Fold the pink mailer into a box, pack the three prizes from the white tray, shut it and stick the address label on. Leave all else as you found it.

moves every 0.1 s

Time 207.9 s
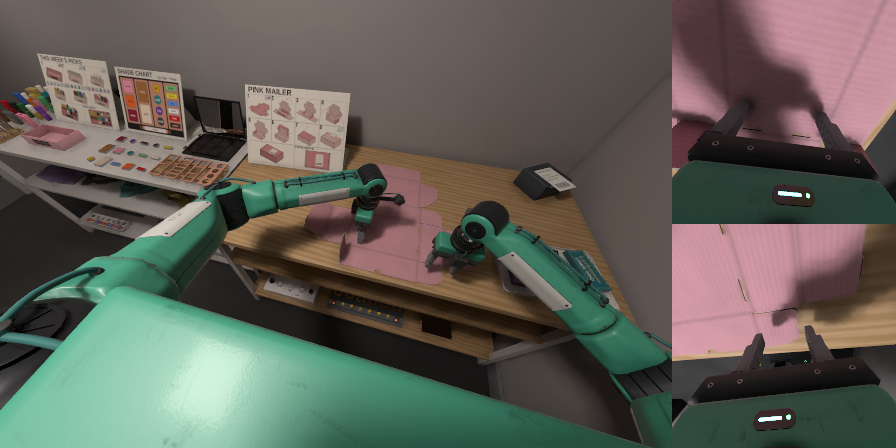C551 R575649331491600502596509474060e635614257 L524658371500600500473500404099e436599343

L499516499
hold
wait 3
R500500502
hold
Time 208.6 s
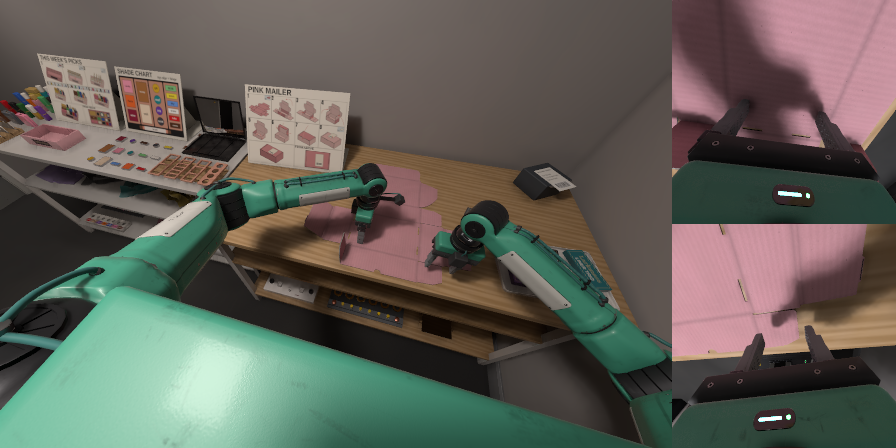C551 R575649331491600502596509474060e634614257 L524658372500600500473500404099e436599344

hold
R499500501
hold
R500501500
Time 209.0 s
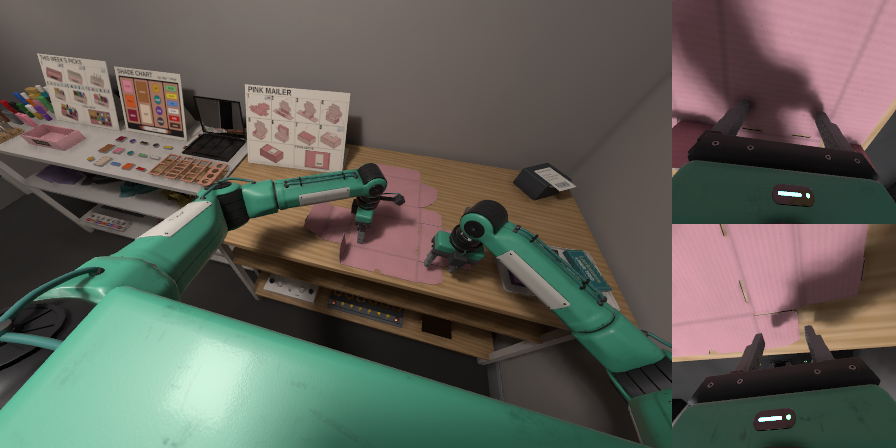C551 R575650331491600502596509474060e634614257 L524658372500600500473500404099e436599344

R499508499500501499500
R498516498 L499517499
R497517498
R497513499 L499518499
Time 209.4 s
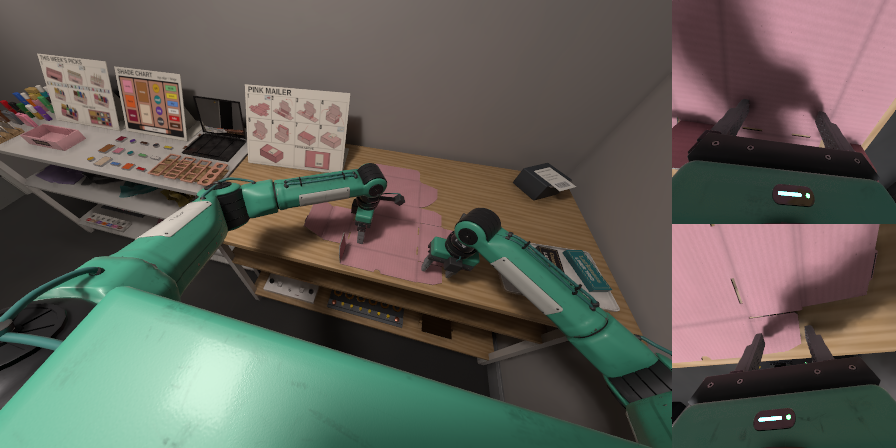C551 R574656330492600502596509473060e633616256 L524658372500600500473500404099e436599344

R497509502
R496507502
R494504502
R491502503
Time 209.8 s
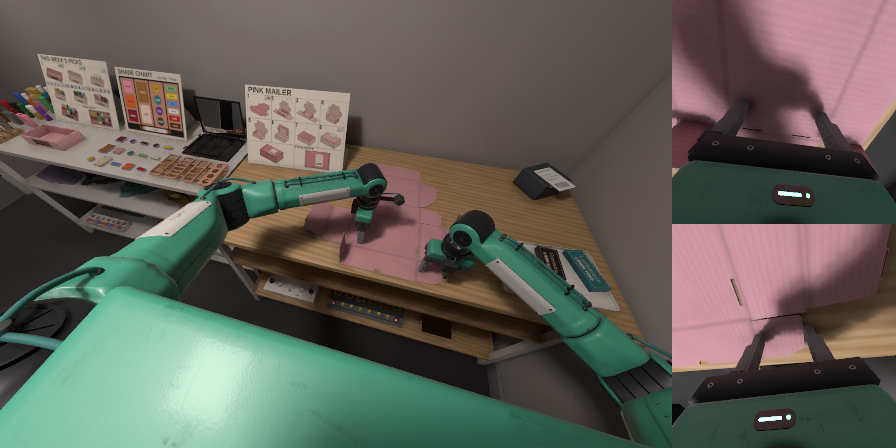C551 R573657331493600502596508473061e632617257 L524658372500600500473500404099e436599344

R492500503
R494497502 L500518499
R494491502501500505500
R493484502503500509500
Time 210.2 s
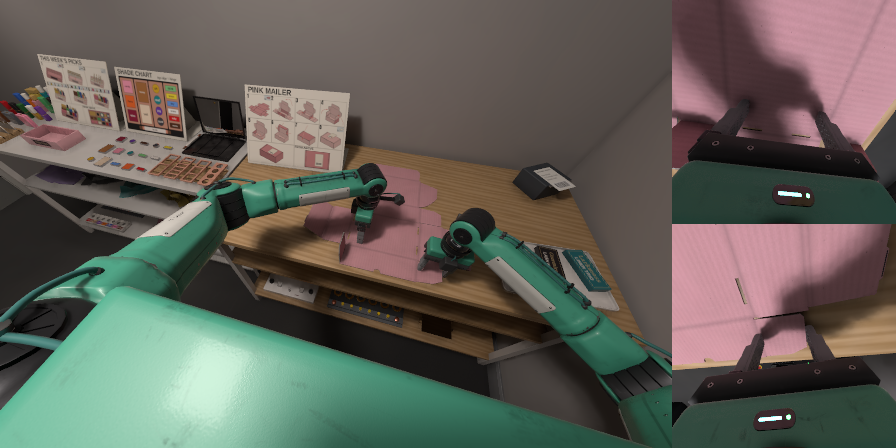C551 R572655331490599503596510472062e632617257 L524658372500600500473500404099e436599344

R491479503504500513500
R488477504504499516500
R483475505505499517500
R478475506505500517500
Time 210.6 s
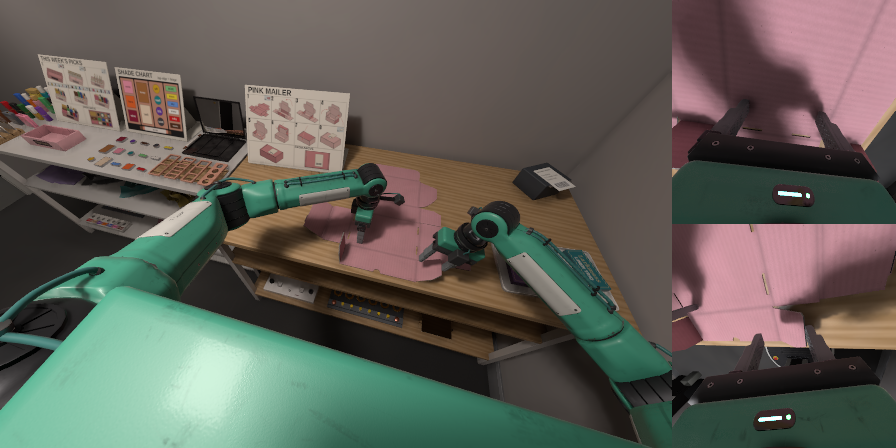C551 R569644333470595509591531474061e634616254 L524658372500600500473500404099e436599344

R470479509504500514500
R464485510502499509500
R460496512501499505500
R458507512
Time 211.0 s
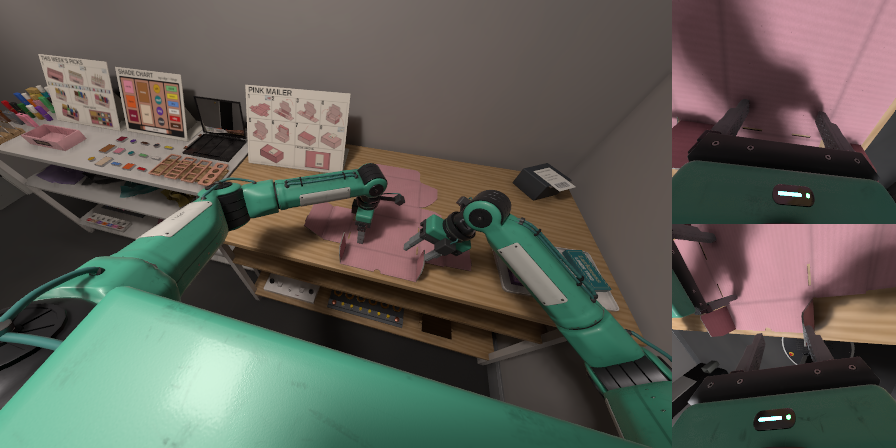C551 R555637337461591511588541475059e629619260 L524658372500600500473500404099e437599344

R464520511
R473528508
R482525505
R490522503
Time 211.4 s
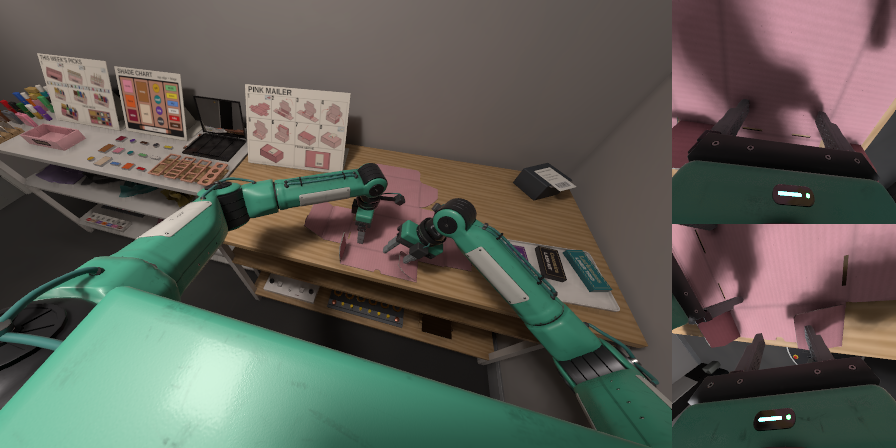C551 R544647339460591511588541475060e621624264 L524658372500600500473500404099e436599344

R495518501
R499512501
R500508501
R500505501
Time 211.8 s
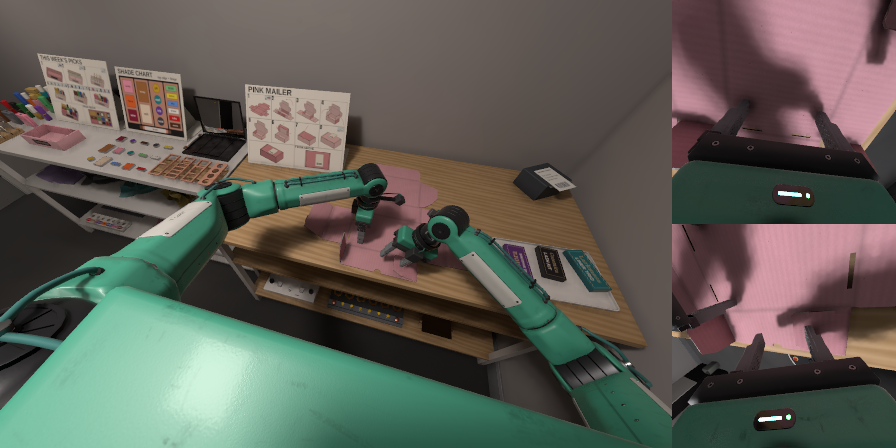C551 R543652340460591511588542475060e620626262 L524658372500600500473500404099e436599344

hold
hold
R500496493499500498500
R501489484498500494500
R506485473497500490500
